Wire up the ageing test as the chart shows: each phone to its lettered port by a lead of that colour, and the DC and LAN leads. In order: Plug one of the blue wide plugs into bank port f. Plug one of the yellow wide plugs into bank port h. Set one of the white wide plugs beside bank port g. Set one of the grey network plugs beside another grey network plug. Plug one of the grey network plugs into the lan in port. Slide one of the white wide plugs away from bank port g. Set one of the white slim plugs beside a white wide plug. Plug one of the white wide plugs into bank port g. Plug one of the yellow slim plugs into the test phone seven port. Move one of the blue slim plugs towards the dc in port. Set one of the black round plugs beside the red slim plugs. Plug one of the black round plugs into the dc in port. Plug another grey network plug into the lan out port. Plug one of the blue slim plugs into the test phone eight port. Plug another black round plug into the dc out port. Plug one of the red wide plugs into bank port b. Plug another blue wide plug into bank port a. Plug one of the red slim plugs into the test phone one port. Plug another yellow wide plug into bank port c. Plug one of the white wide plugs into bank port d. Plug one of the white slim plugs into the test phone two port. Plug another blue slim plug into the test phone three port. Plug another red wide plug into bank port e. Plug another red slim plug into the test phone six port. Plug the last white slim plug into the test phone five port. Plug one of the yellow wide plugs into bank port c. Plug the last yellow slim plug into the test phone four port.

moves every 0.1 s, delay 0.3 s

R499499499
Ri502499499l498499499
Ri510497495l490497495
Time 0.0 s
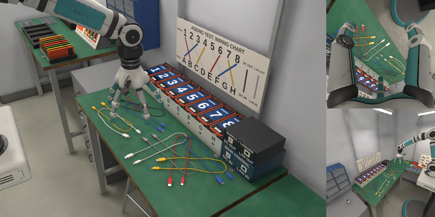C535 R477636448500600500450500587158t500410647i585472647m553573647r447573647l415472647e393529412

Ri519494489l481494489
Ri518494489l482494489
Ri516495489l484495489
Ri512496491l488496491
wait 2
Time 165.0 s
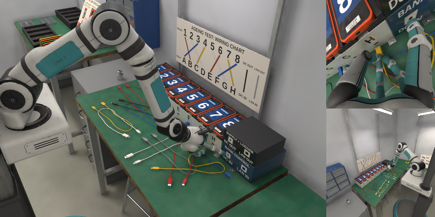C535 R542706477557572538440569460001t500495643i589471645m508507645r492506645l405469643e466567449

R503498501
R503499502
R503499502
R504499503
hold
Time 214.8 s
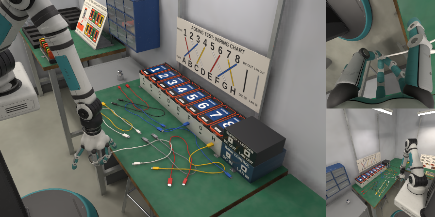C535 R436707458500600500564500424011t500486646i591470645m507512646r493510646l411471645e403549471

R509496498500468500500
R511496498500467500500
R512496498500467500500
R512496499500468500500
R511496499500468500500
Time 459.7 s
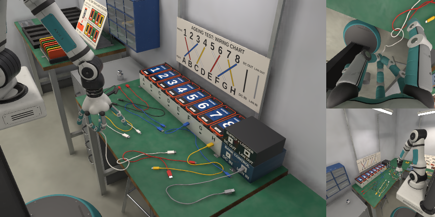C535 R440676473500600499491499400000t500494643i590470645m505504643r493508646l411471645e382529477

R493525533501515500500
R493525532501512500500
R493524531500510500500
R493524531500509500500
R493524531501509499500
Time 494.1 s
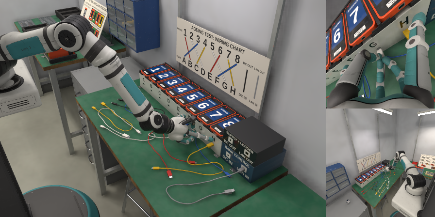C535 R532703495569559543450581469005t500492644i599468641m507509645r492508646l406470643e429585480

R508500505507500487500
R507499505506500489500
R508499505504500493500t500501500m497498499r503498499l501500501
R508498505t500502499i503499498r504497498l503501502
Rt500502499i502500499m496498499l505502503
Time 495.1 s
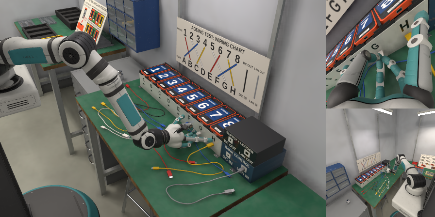C535 R533704495581530550474595484002t500493643i601467639m507506644r492507644l406470643e432598477

Ri499501501
R506498505500500499500i501500499l501500500
R505498504500500500500i500500499
R503498503499500501500i500499500
R501497502498500502500i497501502
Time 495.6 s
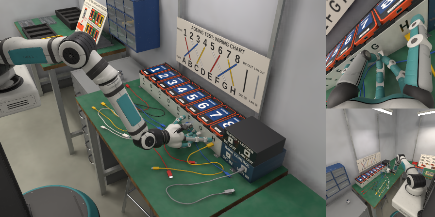C535 R533703495581530550474595484002t500493643i596469642m507506644r492507644l410471645e432598477

R500498501i496501502
R499499501500500501500i499500500
R497500500500500501500i500500499
Rt500502499i498501501
Rt500494503i502500499m501504502r499505502l494498497
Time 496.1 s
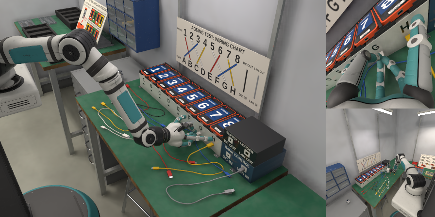C535 R534703496580533549472594482000t500493643i595469643m506506644r494506644l411471645e431595477

Rt500498503i518494486m499501502r501502502l476493484
Rt500500503m498500502r502500502l477493485
Rt500503501i514495489m497499501
Rt500505500m496497502r503498500
Rt500505500m495496502r505496503
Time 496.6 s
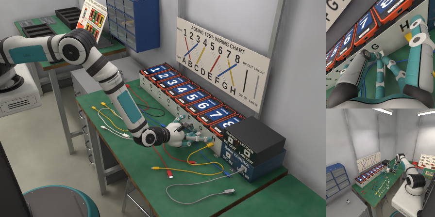C535 R533703495580534549471594482004t500490646i599468640m507507645r493508645l403468641e431595477

R500499501499500501500t500506500m494495501r505496502
R499499501499500502500t500500499m497500498r503499499
R498498500499500502500t500492500m501505496r499505496
R498498499498500502500t500502497m497500497r502502499
R498497499498500503500t500500499m500504499r501503498
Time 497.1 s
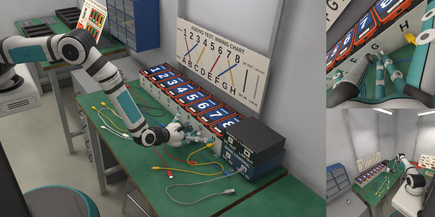C535 R533703495580535549470594482000t500493649i613463629m506505651r494505651l387463629e431595477

R498497500498500503500t500502499m498501499
R498497500498500503500t500496499m500504498r498505499
R497496499497500504500t500499500m498501499r501501499
R494492498495499508500t500497500m501503499r500503499
R491489496492499513500
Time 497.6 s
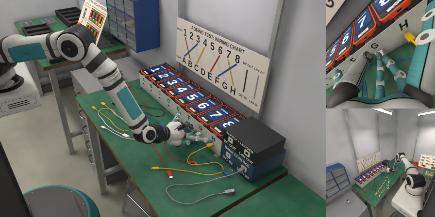C535 R533703495578539548466592480002t500492647i613463629m507506648r494506648l387463629e430592477

R489487493489499516500t500495500m502504500r498504499
R486489492488499518500t500492500m504506500r496506500
R486493492488498517500t500497500m501502500r499502500
R486498492488498515500t500497500m502503500r498503500
R487502491489497514500t500497500m502503500r498503500
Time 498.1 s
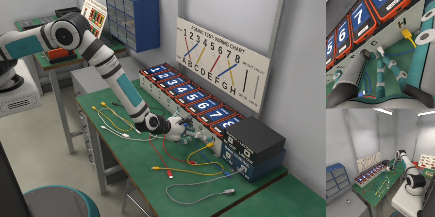C535 R529700493568559543450581469010t500487647i613463629m508510646r492510646l387463629e427581479

R487502491490497514500t500499500m501502500r499502500
R486503491490497513500
R486503491490496513500
R486503492490496514500
R486505491490497515500m500499500r500499500
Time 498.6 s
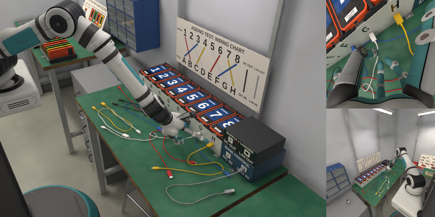C535 R522700488547583531433556452022t500481647i613463629m511515646r489515646l387463629e424573482

R485510490490497516500
R488515492492497513500
R493518496
R495517500498500502500
R491512501
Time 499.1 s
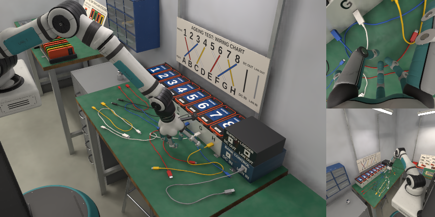C535 R514704482522596517425528440021t500482647i613463629m511515646r489515646l387463629e425575484

R485506503
R477501504500501500500
R471499506
R469499506499502501500
R470499505
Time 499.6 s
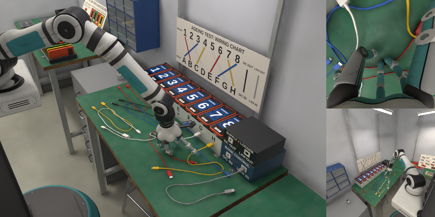C535 R509711482516598513424521438020t500482647i613463629m511514646r489514646l387463629e427579485

R470499505499502501500m499501501
R470500504499502502500
R470500504499501502500
R470500503499501502500m499502501
R470500503498501503500
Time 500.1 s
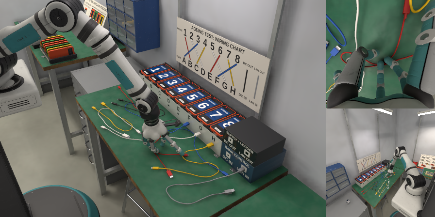C535 R496711484515598512423519440019t500482647i613463629m511514646r490514646l387463629e422569486

R470500503498502503500m499503501
R471500503499502503500
R471500502499501503500m500503501r500501501
R470500500498501503500m500503501
R470500499498502503500m501504501
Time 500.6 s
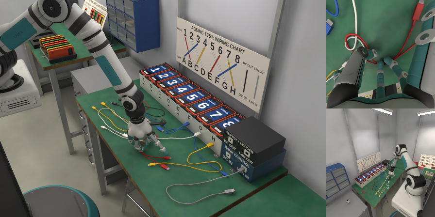C535 R478712486511599508420514442019t500482647i613463629m510513646r490514646l387463629e418563488

R471500499498502503500r499501501
R474499499498502503500
R479498499
R488492499499500501500t500498500m502503500r497504500
R497482500m502501499
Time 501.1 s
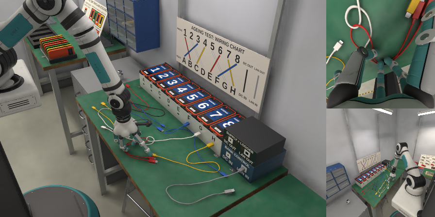C535 R463712486507600505418508444020t500482647i613463629m510515647r490514647l387463629e414558489

R502477500t500497500
R502479500
R501486500m501500500
Rt500499500
hold
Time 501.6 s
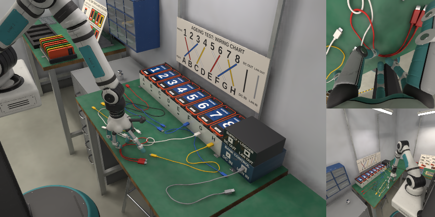C535 R458706486505600503417506444026t500480647i613463629m512518646r487517647l387463629e409552489

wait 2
R499499499
hold
R500499499
hold
R499500499
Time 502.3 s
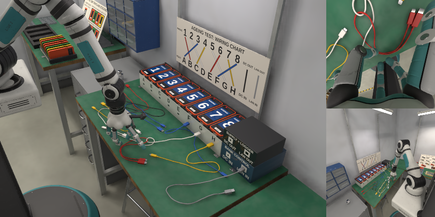C535 R458702486505600503417506444028t500478647i613463629m513517646r487518647l387463629e407550490

hold
hold
R501499499500495500500
R503499499499489500500
R506499498499480500500
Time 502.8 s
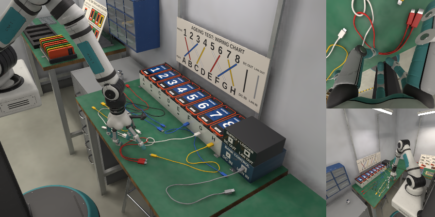C535 R458702486505600503417506444028t500478647i613463629m513517646r487518647l387463629e407550490

R508499497499472499500
R509498496499468499500
R510498496498467499500
R510499496498466499500
R510499496499466500500
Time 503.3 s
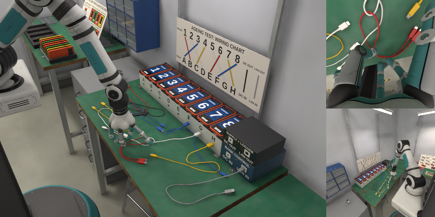C535 R461702485504600503441505419028t500478647i613463629m513517646r487518647l387463629e408551489

R509499496499466500500
R510499496499466499500
R510499497499466499500
R510499497498466499500
R510499496498466499500
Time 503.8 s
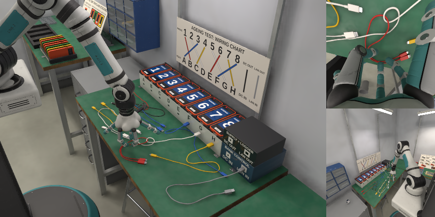C535 R467702483503600503501502400028t500478647i613463629m513517646r487518647l387463629e411553489

R510498496499466500500
R510498497499465500500
R510499497499465500500
R510499497499466499500
R510499496499466499500
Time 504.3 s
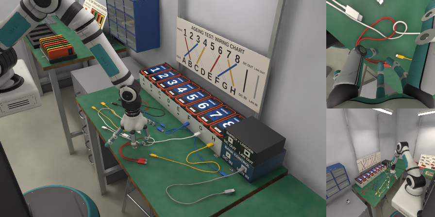C535 R473702481502600502561500420028t500478647i613463629m513517646r487518647l387463629e413556488

R510499496499466500500
R509499497499466500500
R510499497499466500500
R510498497499466500500
R510499497499466500500
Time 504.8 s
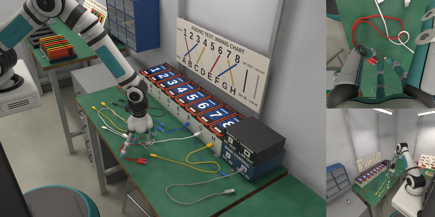C535 R479702479502600501596499473028t500478647i613463629m513517646r487518647l387463629e415559487

R510499497500466500500
R509499497500466500500
R509498496499466500500
R509498497499465500500
R510499497500465500500
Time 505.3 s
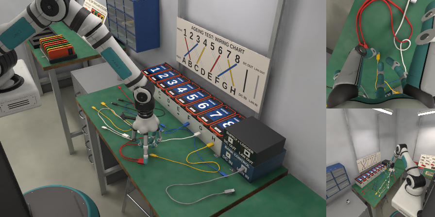C535 R485702478501600501593499537028t500478647i613463629m513517646r487518647l387463629e418562487

R509499497500467500500
R508499497500470500500
R506499498500477499500
R504498499500485499500
R501498499500492500500
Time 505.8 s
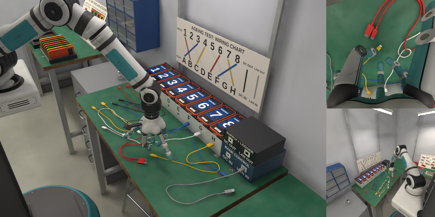C535 R490702476500600501553500585028t500478647i613463629m513517646r487518647l387463629e420565486

hold
hold
hold
R499504499
R499509498
R498514497500499500500
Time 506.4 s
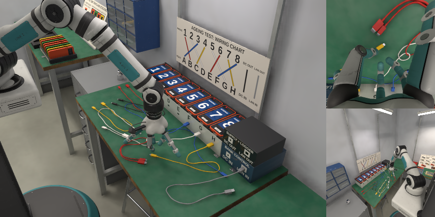C535 R492701475500600501535499594028t500478647i613463629m513517646r487518647l387463629e421567486

R498517497
R498517498
R499514499
R499509500
R499505500
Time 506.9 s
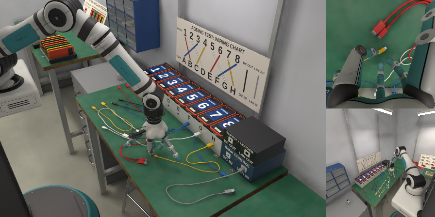C535 R492707474500600501534499594028t500478647i613463629m513517646r487518647l387463629e423571485

R499502500
hold
hold
Rt500501500m499499500r501498500
Rt500505500m498497500r503496500
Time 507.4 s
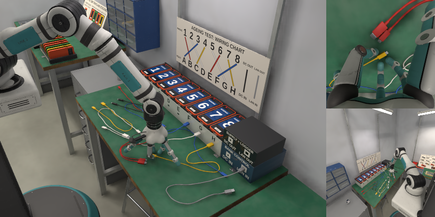C535 R492712474500600501534500594028t500478646i613463629m513517646r487518647l387463629e425574484

R499501500500499500500
Rt500505500m497496500r503496500
R498501501500500500500t500505500m497496500r503496500
Rt500505500r503496500
Rt500505500m497496500r503496500
R498501500m497496500r503496500
Rt500503498m498498498r502497498
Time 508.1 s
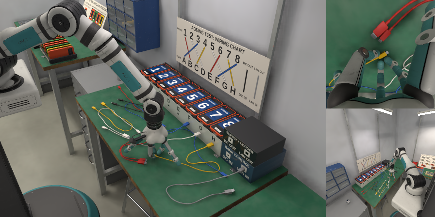C535 R492712474500600500534500594018t500484646i613463629m510514646r490514647l387463629e425574484

Rt500510493i496502504m495493494r505492494l502501502
Rt500517488i494502505m492488490r509488490l506502505
Rt500518488i494502505m491487491r509487490l507502506
Rt500513492i494502505m494490494r506490493l506502505
Rt500507496i494502505m497494497r504493496l506502505
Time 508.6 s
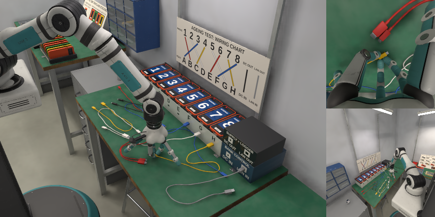C535 R492712474500600500534500594010t500488646i612463630m508511646r493510646l387464629e425574484

Rt500503499i494502505r503496498l506502504
Rt500504498m497495497r503496498l504501503
Rt500505497i498501501m496495496r504496497
R498501500t500506496i500500499m495494496r504495496l503501502
R498498500t500507496i500500499r505494496l502500501
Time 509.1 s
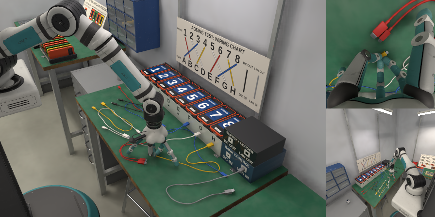C535 R492712474500600500534500594002t500493643i603467638m507509645r494507644l397467638e425573484

R497493497500499500500t500508495i496501502m495493495l502500501
R494487490500495500500t500509494i495502503m494492494r506494495l502501501
R491483481500491500500r506493494l503501502
R487484474500487500500t500510493i496501503m493491493l503501502
R486485469500484500500i496501502l504501502
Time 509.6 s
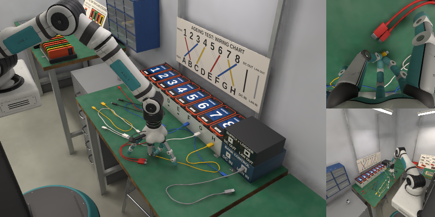C535 R492710473500600500532500595002t500493644i599468640m506509645r494507644l401468640e424573484

R483487466500484500500t500509495i495501503m494493495r506494495
R480488464500484500500t500510494i496501502m494491494r507492494l503501502
R475490461500484500500t500512492i497501502m493490492r508491493l504502502
R472491459500484500500t500513491m492489492r508490492
R470492458499484500500i498501501l502501501
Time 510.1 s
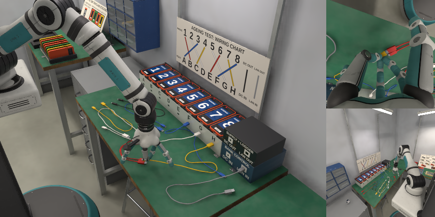C535 R485703459500600500510500600002t500493644i593470643m506509645r494507644l406469643e418566477

R469493458499484500500l502500501
R469493458500485500500
R468494460500487500500
R468496465499491500500
R467497470499495501500
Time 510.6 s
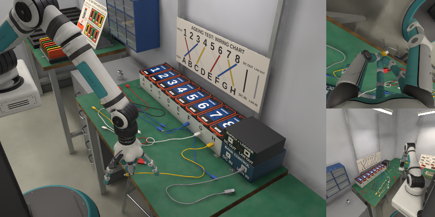C535 R469699435500600500477500597002t500493644i589471645m506508645r494506644l410471645e410560466

R466498472t500511493m493491493r507492494
R466498472500499500500t500508495m495494495r505495496
R466498472500499500500r505495495
R466499475
R469499487499502500500
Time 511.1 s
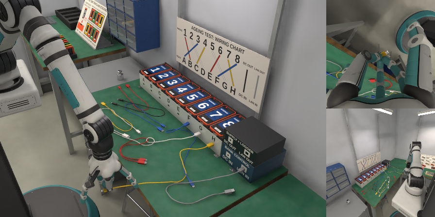C535 R452697416500600500465500594002t500493644i589471645m506508645r494506644l411471645e401557457

R472499503499505500500
R478498524500510500500
R482499541500514501500
R487499550500517501500t500509494m494493494r506494495
R492499552500520500500t500510493m493491493r507492494
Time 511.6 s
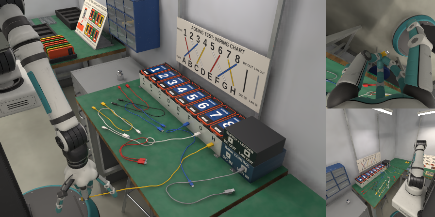C535 R435697410500600500469500595002t500493644i589471645m506509645r494507644l411471645e393553452

R500499552500523500500t500512491m493490492r508491493
R507500552500526500500t500513491m492489492
R512500551500528500500r508491492
R514499550501529500500
R520499547501530500500
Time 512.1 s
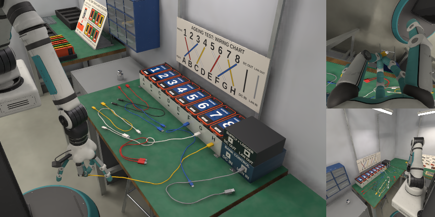C535 R432697437500600500506500600002t500493644i589471645m506509645r494507644l411471645e391545464

R528499543501531500500
R534499539501532500500
R537500536501533500500
R538501532500533500500
R540501527500534499500
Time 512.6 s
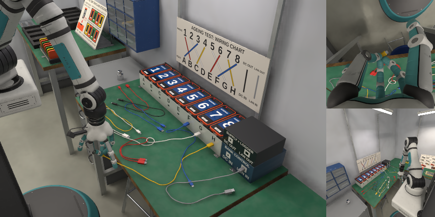C535 R441697460500600500553501585002t500493644i589471645m506508645r494507644l411471645e397544477

R543502519501534499500
R544503513501535500500
R544504509500535500500
R542505507500533499500
R539506501500530499500
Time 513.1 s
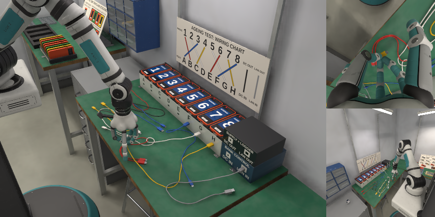C535 R466698477499600500595501532002t500493644i589471645m506508645r494507644l411471645e407551486

R536508494500528499500
R535509490500527499500
R534509489500525499500
R532509489500522499500
R529510490500519499500
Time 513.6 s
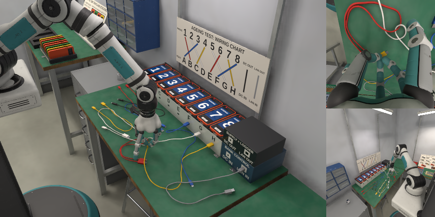C535 R488702477499600500597501474002t500493644i589471645m506508645r494507644l411471645e418563487

R527510492500516499500
R525510494500514499500
R523510496500511500500
R520509499500509500500
R515506503500506499500t500508495m495493495r506494496
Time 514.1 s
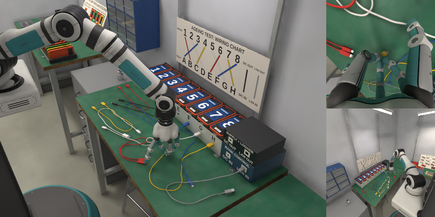C535 R505708472499600500580501440002t500493644i589471645m506508645r494507644l411471645e427578484

R510504506
R505502505
Rt500511493m494492494r507493494
Rt500513492m493491493r508492493
R500502501t500514490m492489492r509491492
